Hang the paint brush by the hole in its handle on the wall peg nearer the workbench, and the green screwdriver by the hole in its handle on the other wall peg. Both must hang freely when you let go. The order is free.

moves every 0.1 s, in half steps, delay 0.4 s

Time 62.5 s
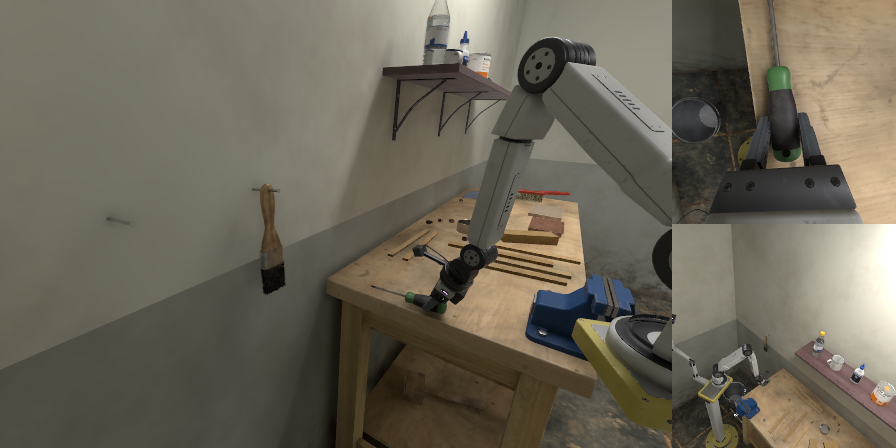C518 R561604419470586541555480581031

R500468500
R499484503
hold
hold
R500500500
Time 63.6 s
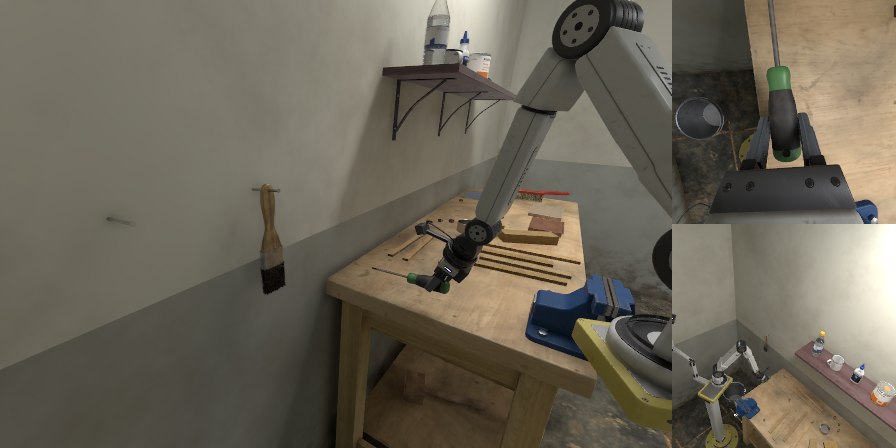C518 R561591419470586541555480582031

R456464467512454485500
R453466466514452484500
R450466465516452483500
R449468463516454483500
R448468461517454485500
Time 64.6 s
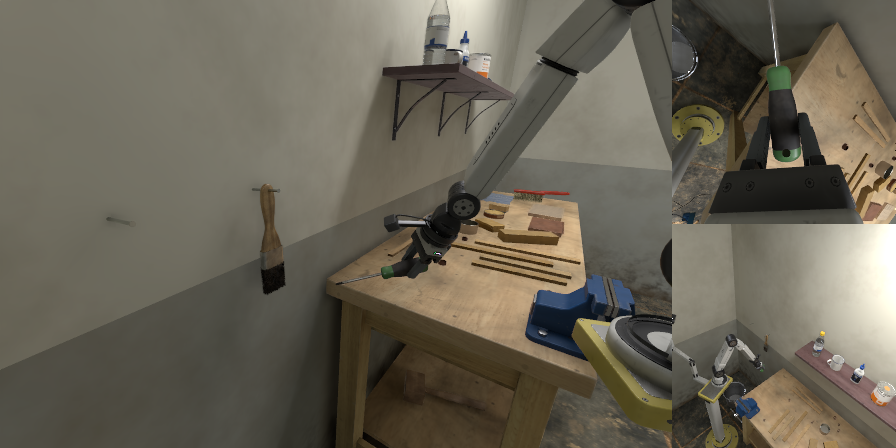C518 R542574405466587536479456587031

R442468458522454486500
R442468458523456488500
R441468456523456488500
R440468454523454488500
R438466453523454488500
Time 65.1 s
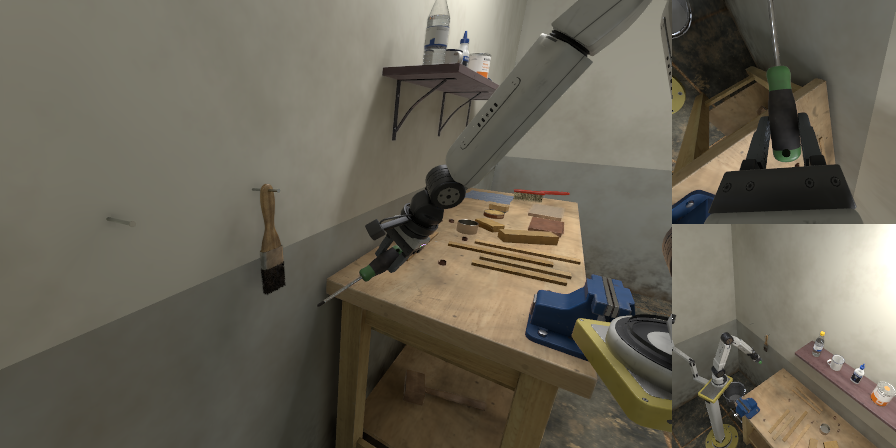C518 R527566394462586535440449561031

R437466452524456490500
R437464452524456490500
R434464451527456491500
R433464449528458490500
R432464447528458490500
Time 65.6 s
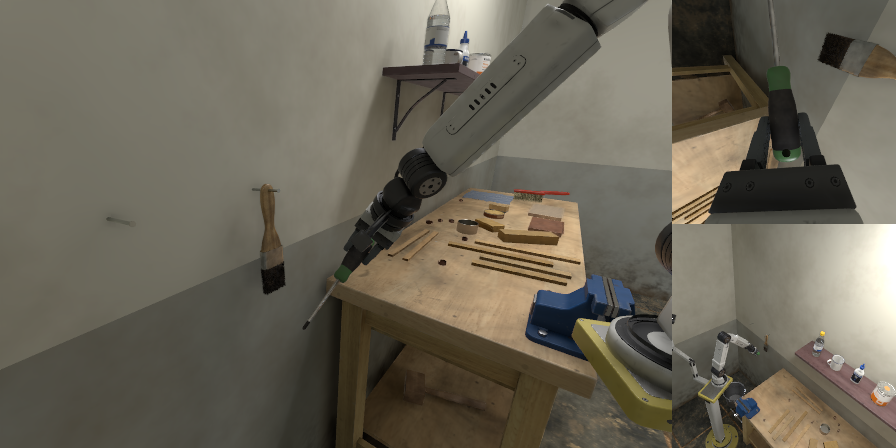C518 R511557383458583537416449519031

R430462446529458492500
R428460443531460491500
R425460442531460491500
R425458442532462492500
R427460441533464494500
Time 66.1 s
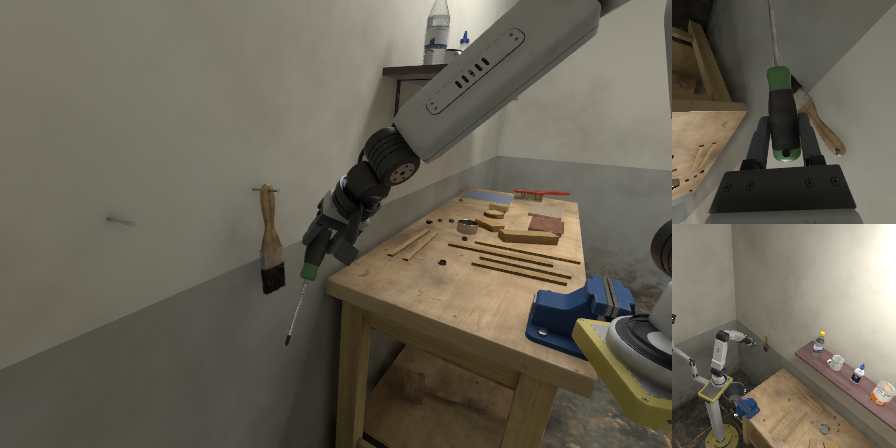C518 R493547369450578539413458473031

R430460444531468495500
R436464450529472494500
R447470458524476494500
R457476464521482496500
R467482475515486499500
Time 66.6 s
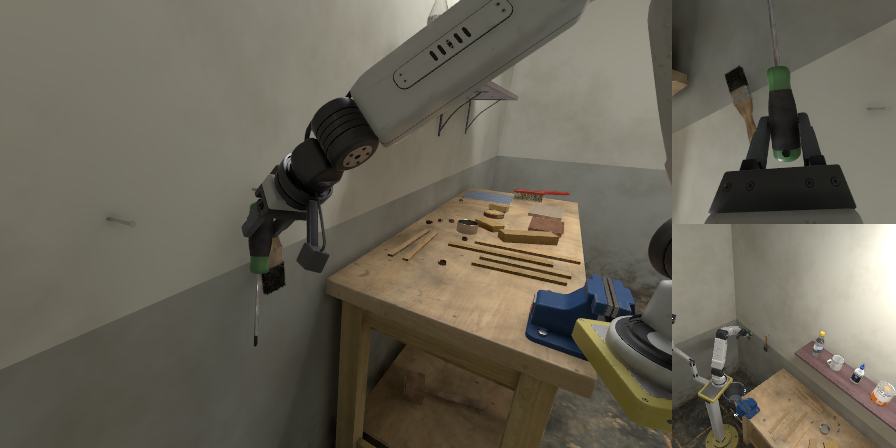C518 R474537354442570542428479434031

R476488481511490499500
R486492489
R493496495503498501500
hold
hold
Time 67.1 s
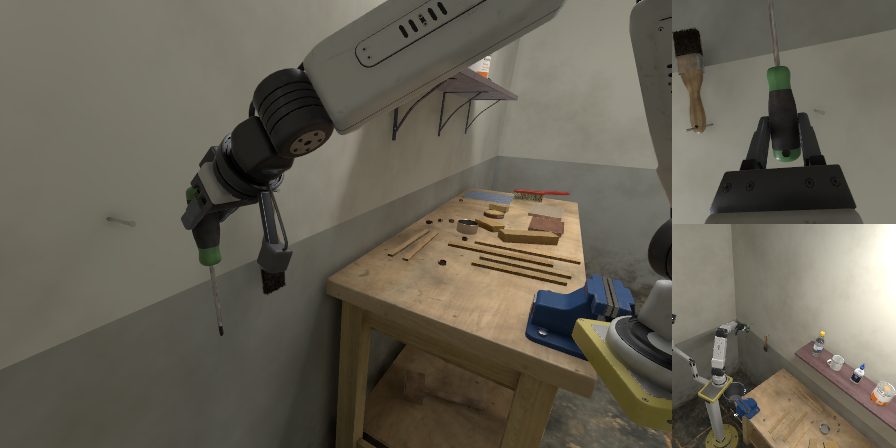C518 R460529343436564544442498419031

hold
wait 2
R493508490
R481518481
R471528474
R467532475
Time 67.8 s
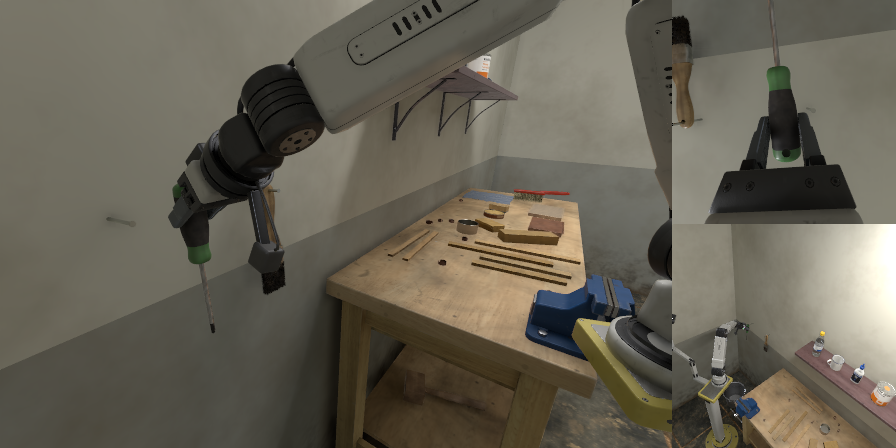C518 R458528342435562544444500417031

R465532480
R462526488
R469516500
R475508508
R481502512
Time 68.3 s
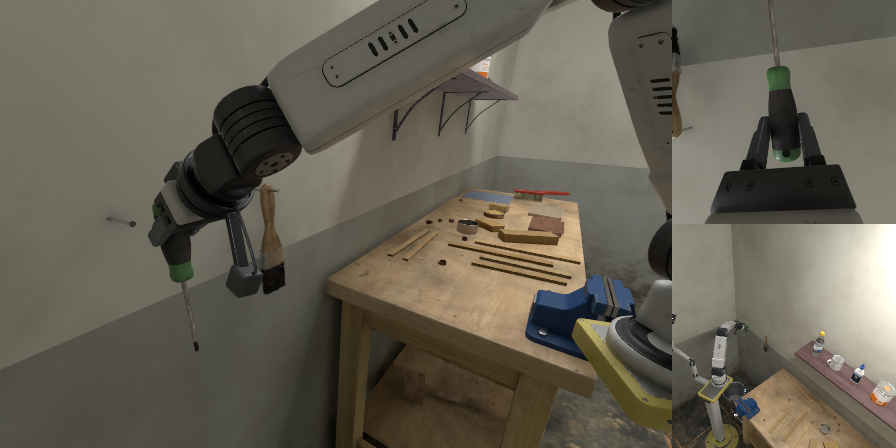C518 R453534337435562544444500417031

R485502510
R488500508
R490502507
R492500506
R491500505
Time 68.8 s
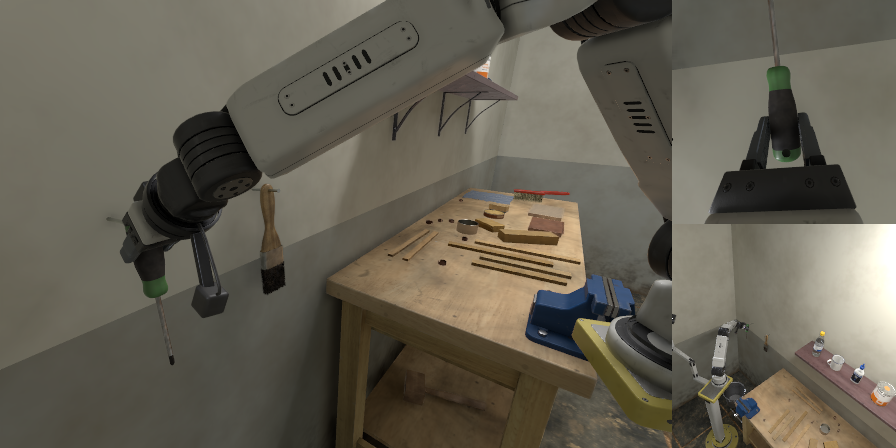C518 R445538337435562544444500417031

R495500503
hold
hold
R490500507501500502500
R479502515
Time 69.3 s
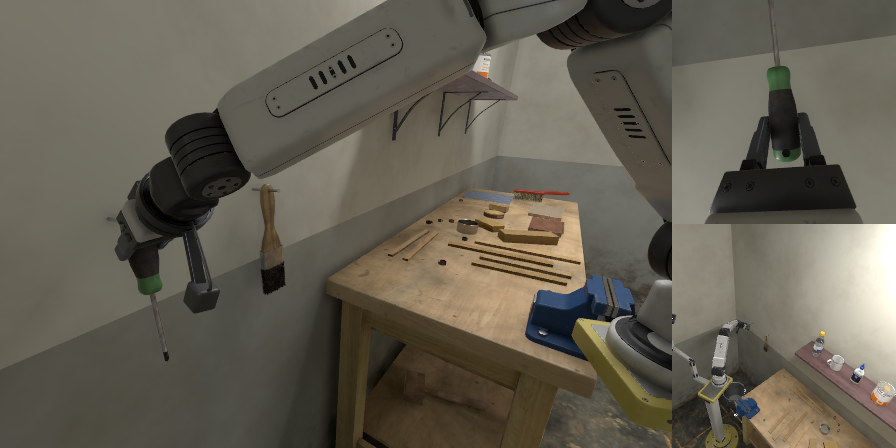C518 R443538339435562544444500417031

R472504519501500502500
R472506519501500502500
R475506517
R481504515
hold
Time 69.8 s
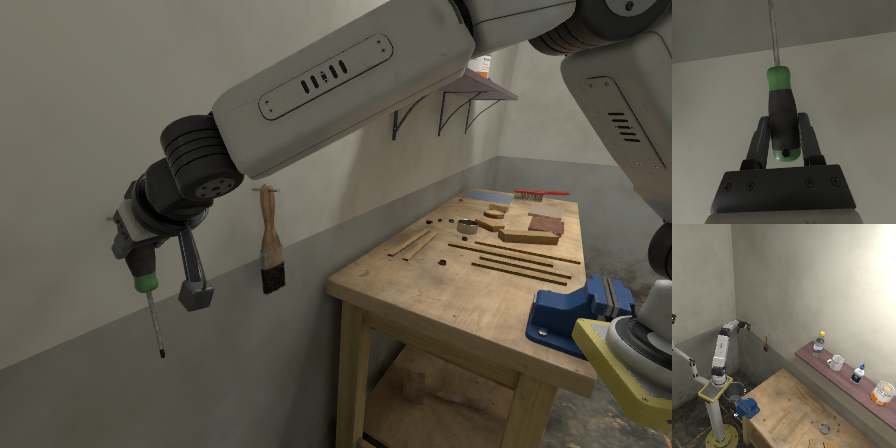C518 R440538341435562544444500417031

hold
hold
R500500500500500500521
hold
hold
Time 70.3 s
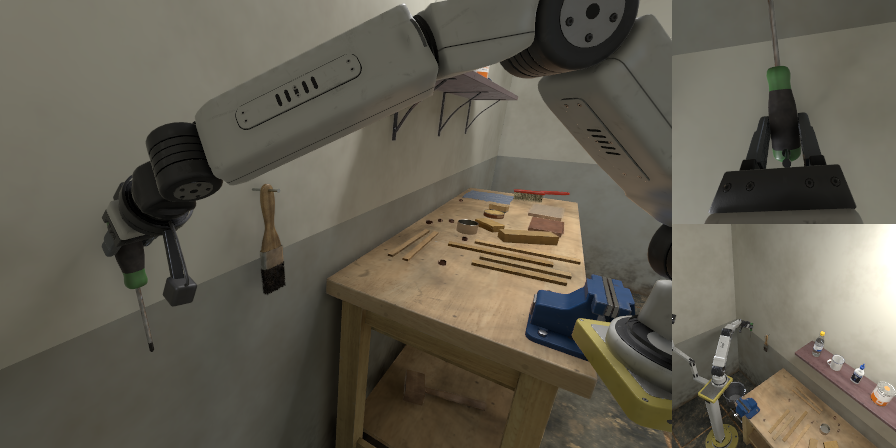C518 R435540345434561544444500417031

hold
R503500496
R514500488
R532500479
R547500469
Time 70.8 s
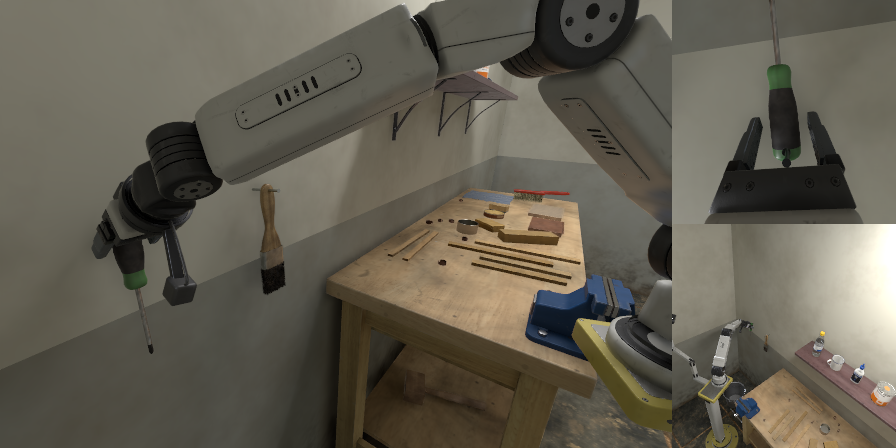C518 R435540345434561544444500417052

R557500462
R557500462
R551500467
R540500473
R528500481
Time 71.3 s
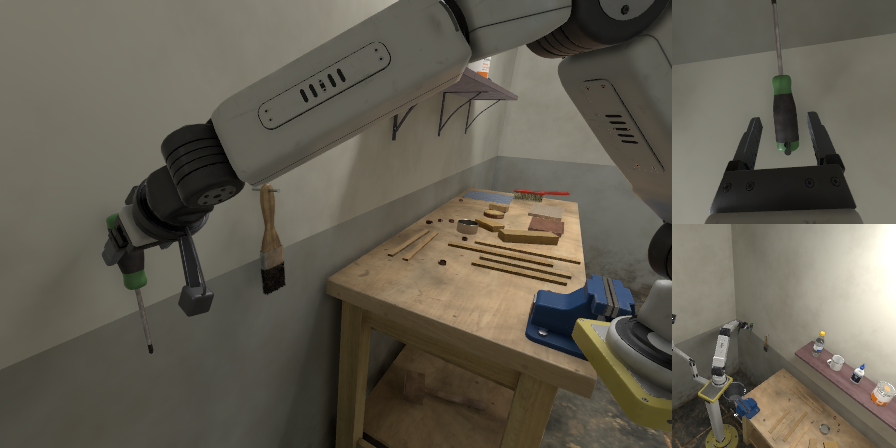C518 R442540340434561544444500417052

R515502490
R505500497
hold
hold
hold
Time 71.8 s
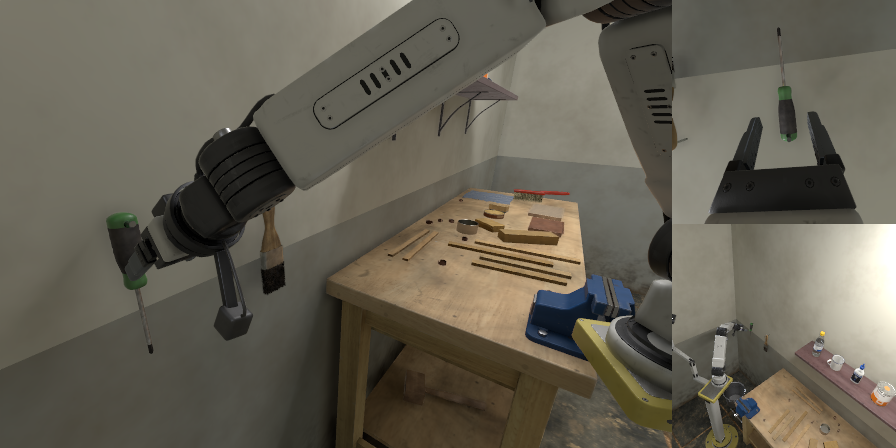C518 R453540332434561544444500417052

hold
hold
hold
hold
hold
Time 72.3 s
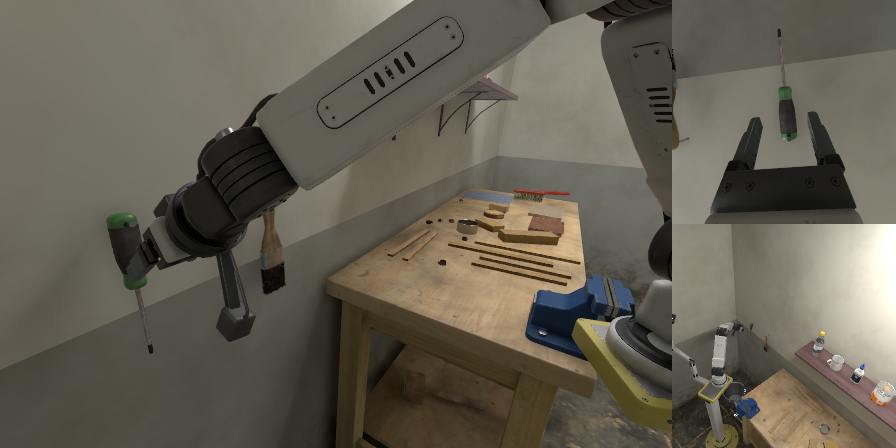C518 R453540332434561544444500417052

hold
hold
hold
hold
hold
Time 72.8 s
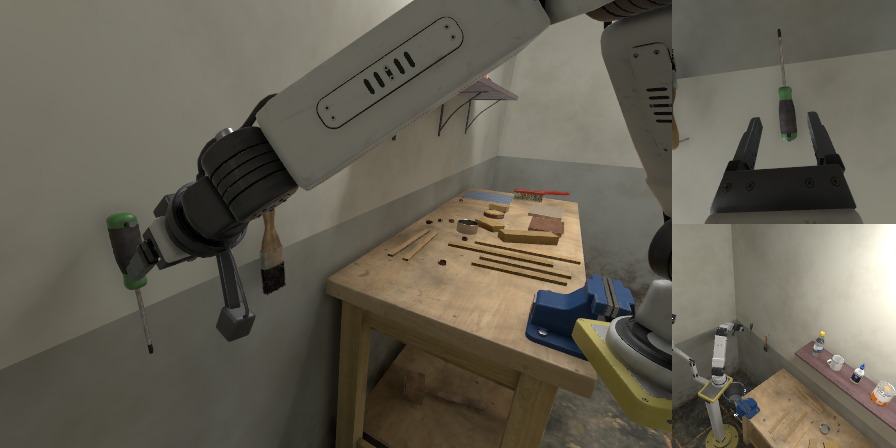C518 R453540332434561544444500417052

done
